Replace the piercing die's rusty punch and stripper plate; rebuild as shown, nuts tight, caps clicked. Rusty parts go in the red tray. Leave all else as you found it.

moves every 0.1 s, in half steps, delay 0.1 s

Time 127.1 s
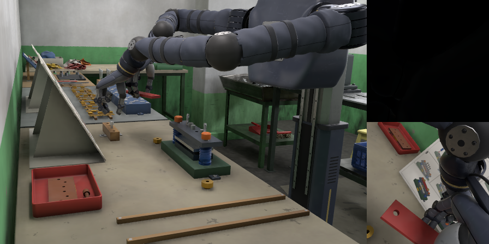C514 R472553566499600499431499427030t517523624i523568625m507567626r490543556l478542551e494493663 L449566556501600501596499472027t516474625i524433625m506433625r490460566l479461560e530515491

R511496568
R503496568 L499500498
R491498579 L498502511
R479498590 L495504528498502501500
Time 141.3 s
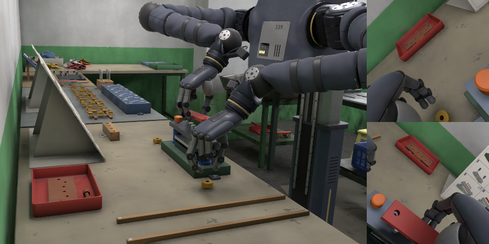C514 R514559512501600499410501457030t517523624i523569625m506568626r490543556l478542551e479493578 L520578463500600500596500529026t515474624i524433625m507433625r490460566l479461559e611512428

R500510500
R500508500
R501508502
R501508502
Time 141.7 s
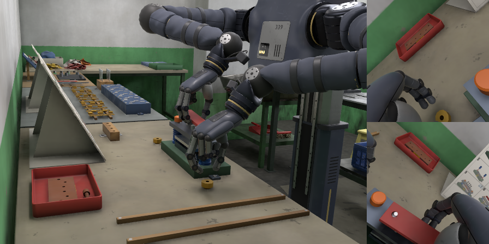C514 R514561512500600500409500458030t517523624i523569625m506568626r490543556l478542551e480495577 L520578463500600500596500529026t515474624i524433625m507433625r490460566l479461559e611512428

R500510500
R500510500
R500506500t504527489i498479494m499489495
R502506499
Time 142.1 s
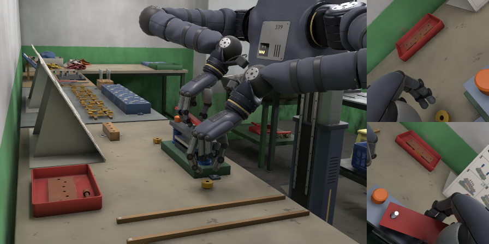C514 R514564512501600500409501458014t514533622i523565624m506559623r490543556l478542551e480496577 L520578463500600500596500529026t515474624i524433625m507433625r490460566l479461559e611512428

R502508499i498482495
Rt506527489m500493497
hold
Rt506528488i497483495m500494499
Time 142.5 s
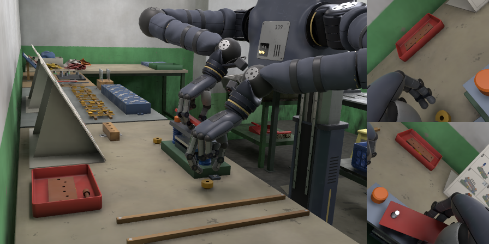C514 R513565512501600500409501458011t514533623i524562624m505555621r490543556l478542551e480497577 L520578463500600500596500529026t515474624i524433625m507433625r490460566l479461559e611512427

hold
R504500499t504519493i498489497m500496499 Lt500506500i500494500m500494500
R504502499t501505499i500497499m500499499 L503500501i500493500m500493500
Rt500499500i501501500m500501499
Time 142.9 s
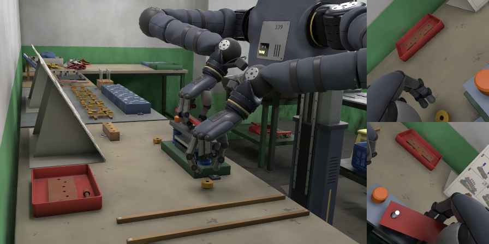C514 R513565512501600500409501458012t514532623i523563624m505555622r490543556l478542551e480497577 L520578463500600500596500529032t515477624i524430625m507430625r490460566l479461559e611512427

R504502499t500498499i500502499m500502499 Lt500502500
Rt500497499i500502499m500503499 Lt500501500
Rt500495500i500504500m500507501r500500501l500500501
R503490501t500488502i500513501m500518503r500498503l500498504
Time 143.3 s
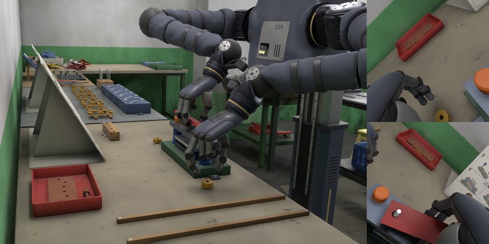C514 R514566512501600500409501458019t514529622i524567624m505559621r490543556l478542551e480498577 L520578463500600500596500529039t515480624i524426625m507426625r490460566l479461559e611512428

R501468502t501489502i500515501m501520503r500497504l500499503e498474504
R497444507501498502500t501492501i499514500m501518501r500498506l500499504
R488430518501494502500t501496500i499506500m502510500r500500504
R478436532500482500500t500498500i500497500m501502500r500500503l501498504
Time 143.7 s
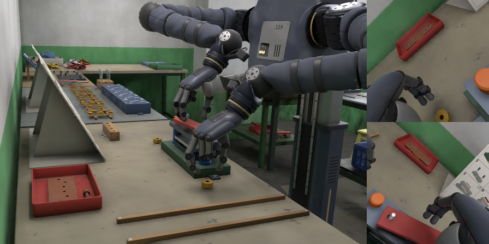C514 R513557512500600500410500457050t515518624i524583625m506582625r490540562l478541555e479493578 L520578463500600500596500529039t515480624i524426625m507426625r490460566l479461559e611512428

R469466543500454500500i500494501m500495501r500500502
R462494551500432500500i500494500m499493500r500500502l501499503e473486640
R456506560500424500500r500500502e484496664
R455510565500424500500i500499500m500498500e501504670
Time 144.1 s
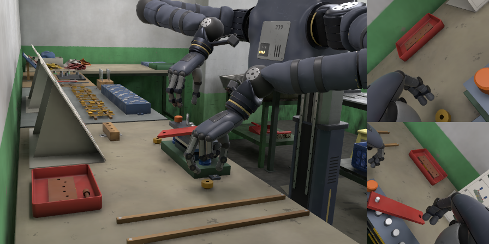C514 R506551522500600501433500426047t515516624i523578625m506579625r490540565l479539559e475487599 L520578463500600500596500529039t515480624i524426625m507426625r490460566l479461559e611512428

R460510562499424498500e518500653
R463510555499428498500e526486623
R461514549499440498500e528482590
R459518550500450500500
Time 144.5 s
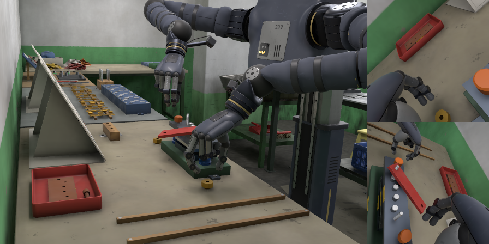C514 R497553536500600500482500402046t515516624i523577625m506578625r490540566l479539559e478486632 L520578463500600500596500529039t515480624i524426625m507426625r490460566l479461559e611512427

R460524552500454500500
R462540548500454500500
R466558545500454500500e509556530
R473570535500458500500e504568524
